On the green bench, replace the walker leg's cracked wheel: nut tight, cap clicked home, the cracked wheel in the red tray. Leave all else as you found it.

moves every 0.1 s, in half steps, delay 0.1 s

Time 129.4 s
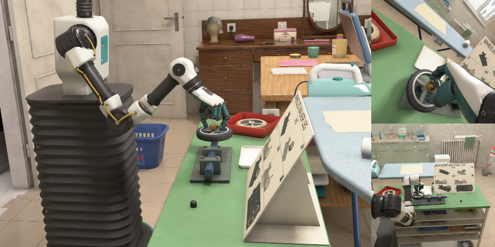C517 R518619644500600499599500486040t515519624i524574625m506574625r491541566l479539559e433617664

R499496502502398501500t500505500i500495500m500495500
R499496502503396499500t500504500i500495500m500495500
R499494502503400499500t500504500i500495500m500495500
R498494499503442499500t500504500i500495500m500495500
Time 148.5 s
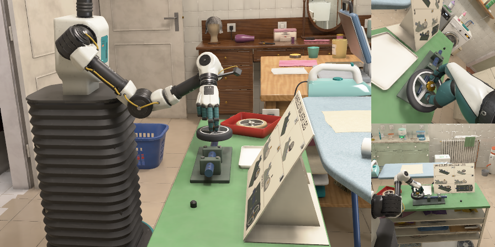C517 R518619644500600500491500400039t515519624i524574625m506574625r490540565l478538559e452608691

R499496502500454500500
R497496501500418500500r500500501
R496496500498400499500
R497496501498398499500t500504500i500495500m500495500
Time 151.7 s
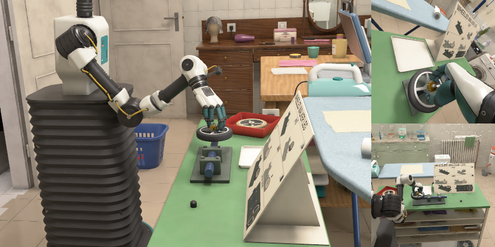C517 R518620644500600500562500422039t515520625i524574625m507574625r490540566l478539559e442617687

R499496502500394500500
R496496502500398500500
R496496502503398499500
R496496502503398499500
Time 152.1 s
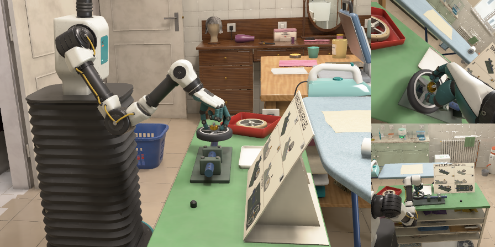C517 R518620644500600498600500499039t515520625i524574625m507574625r490540566l478539559e432616661

R497496501502394501500
R497496501502390501500
R498494499503404499500t500506499i500495500m500496500
R497494501503446499500
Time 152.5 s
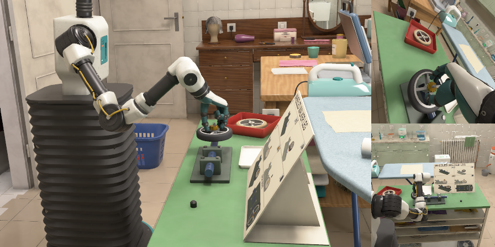C517 R518620644500600499572501570039t515520625i524574625m507574625r490540566l478539559e437606648

Rt500505500i500495500m500496501
Rt500503500i500495500m500496500
R499496502500500500500t500503500i500496500m500495500
Rt500504500i500495500m500495500
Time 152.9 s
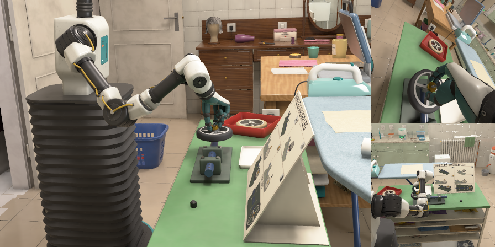C517 R518620644500600500561500579026t515526624i524567625m507568625r490540566l478539559e438605648

Ri500495500m499500500
Rt500499500i500495500m500501500
Rt500509498i499497499m500495498
Rt501521494i498492497m500489497r500501498l501501498
Rt501521494i498492497m499490497r500500497
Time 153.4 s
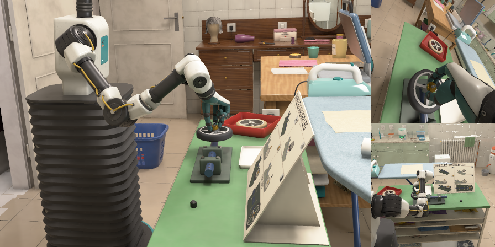C517 R518620644500600500561500580022t516527624i524564626m506566625r490540566l479539559e439605648

Ri499491497l501500497
R499496502500504500500t501521493i499490497m500490496r500500497l500500498
R499496502500512500500t502522493m500490496r500500497l500500498
R499496502500530500500l500500498
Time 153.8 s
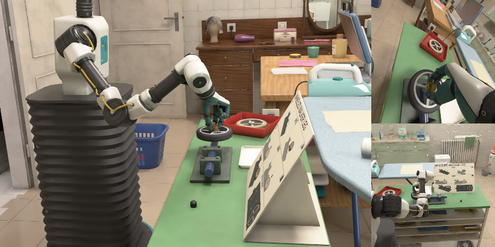C517 R518620644500600500561500579021t516528624i524563625m506565625r491540562l479540556e438605648

R498496503500556500500t502523492i498490496m499489495r500500497l500501498
R500498504500576500500i498489496l500501498
R501498503500584500500t506526491i498488496m500487495r499501497l500501498
R502496501498586499500t510529489m500485494l500501498
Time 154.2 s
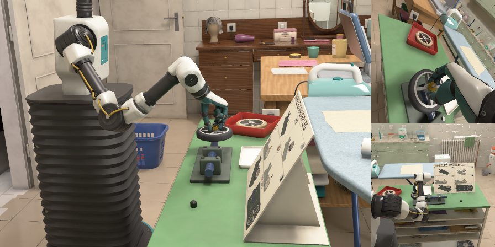C517 R518620644500600500590500544019t509529624i524562624m506566625r491540559l479541553e432613653

R502496501498586499500t512529489i497489496
R502496501498582499500t515529489r500501499l500501499
R500496500499570502500t517529489m498484493
R500496496497558501500
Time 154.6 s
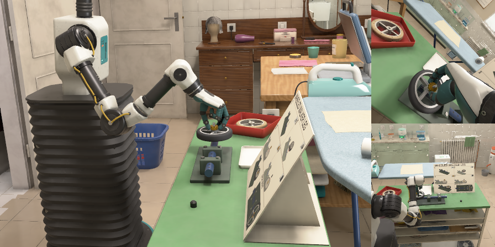C517 R518620645501600501599499486018t512530624i524559624m507567626r490541557l478542552e434618669

R498496492497552501500t504528488i498491497m498479491r500502499l500500499
R494496491496554502500t494515494i499492498m500483494
R490496494498552503500t493509496
R489498495498552503500t493509497i499490497m500484494
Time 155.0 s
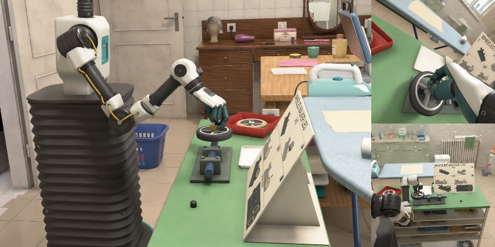C517 R520620645501600500587499450000t526550617i523555623m507563625r490543556l478542551e438618680

R489498495498552503500t493510496i498489496m498482493
R488498497498544503500t493511495
R488500497498526503500t493512495i497487495m498480492
Rt493512494m498479491
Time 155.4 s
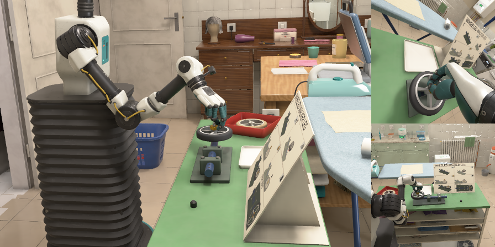C517 R520619645502600500566499425000t526550618i523557625m507565627r490543556l478542551e442617686

Ri498486494
hold
Rt494512494
Rt494510495i499488495m498481491l500500501
